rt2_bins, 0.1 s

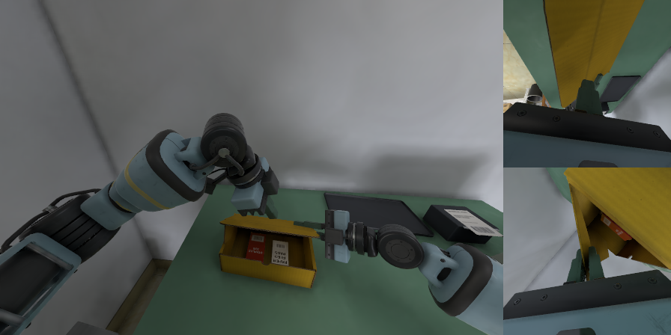R 552 -84 135, 41 86 -30, -60 0 -80, 8. L 500 -5 228, 19 -42 -89, 96 -12 27, 0. Base. Camera 205 10 499, 88 10 -47, 11 -99 0

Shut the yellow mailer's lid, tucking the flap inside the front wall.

0 128 128 128 128 128 128 254 124 130 126 128 128 125 254 128 128 128
